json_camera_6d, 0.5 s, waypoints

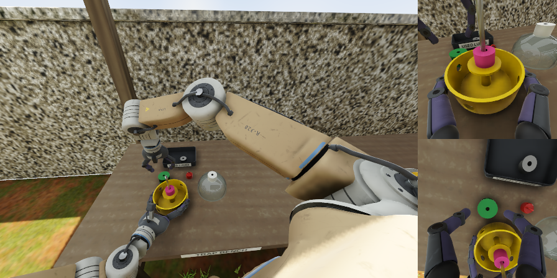R -208 129 612, -4 68 73, 98 -11 16, 63, tips 0 -40 146, 0 39 147. L -149 233 546, 22 -29 93, 97 14 -19, 126, tips 0 67 147, 0 -75 146. Base. Head -41 35. Camera 542, 0 -82 -58
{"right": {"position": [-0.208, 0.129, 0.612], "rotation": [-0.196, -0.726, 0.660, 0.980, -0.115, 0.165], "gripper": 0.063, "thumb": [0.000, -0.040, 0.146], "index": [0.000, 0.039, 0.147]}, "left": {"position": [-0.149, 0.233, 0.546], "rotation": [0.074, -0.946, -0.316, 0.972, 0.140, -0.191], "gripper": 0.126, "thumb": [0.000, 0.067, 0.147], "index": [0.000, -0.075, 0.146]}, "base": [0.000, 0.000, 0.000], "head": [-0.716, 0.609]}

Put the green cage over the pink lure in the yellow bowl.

{"right": {"position": [-0.207, 0.165, 0.636], "rotation": [-0.196, -0.725, 0.660, 0.980, -0.115, 0.164], "gripper": 0.063, "thumb": [0.000, -0.040, 0.146], "index": [0.000, 0.040, 0.147]}, "left": {"position": [-0.149, 0.233, 0.546], "rotation": [0.074, -0.946, -0.316, 0.972, 0.140, -0.191], "gripper": 0.111, "thumb": [0.000, 0.050, 0.150], "index": [0.000, -0.051, 0.153]}, "base": [0.000, 0.000, 0.000], "head": [-0.716, 0.609]}
